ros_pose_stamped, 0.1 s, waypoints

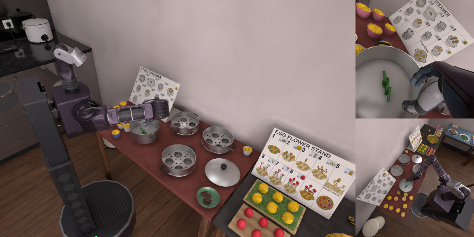R 432 0 124, 0 -1 -100, 74 67 0, 37, tips 13 14 105, 20 63 105, 5 64 106, -9 34 56, -18 33 50. Base. Camera -71 -1013 1044, 47 64 -61, 83 -56 4
pose: {position: {x: 0.4324, y: -0.0004, z: 0.1237}, orientation: {x: 0.405, y: 0.914, z: -0.002, w: 0.003}}
gripper: {position: 0.0367}
thumb: {thumb_x: 0.0130, thumb_y: 0.0144, thumb_z: 0.1046}
index: {index_x: 0.0199, index_y: 0.0634, index_z: 0.1054}
middle: {middle_x: 0.0051, middle_y: 0.0641, middle_z: 0.1056}
ring: {ring_x: -0.0087, ring_y: 0.0339, ring_z: 0.0557}
little: {little_x: -0.0182, little_y: 0.0325, little_z: 0.0503}
base: {forward: 0.0000, left: 0.0000, turn_left: 0.000}

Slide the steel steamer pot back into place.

pose: {position: {x: 0.4334, y: -0.0103, z: 0.1224}, orientation: {x: 0.332, y: 0.943, z: -0.001, w: 0.003}}
gripper: {position: 0.0365}
thumb: {thumb_x: 0.0131, thumb_y: 0.0145, thumb_z: 0.1046}
index: {index_x: 0.0198, index_y: 0.0637, index_z: 0.1054}
ring: {ring_x: -0.0087, ring_y: 0.0339, ring_z: 0.0558}
little: {little_x: -0.0180, little_y: 0.0325, little_z: 0.0503}
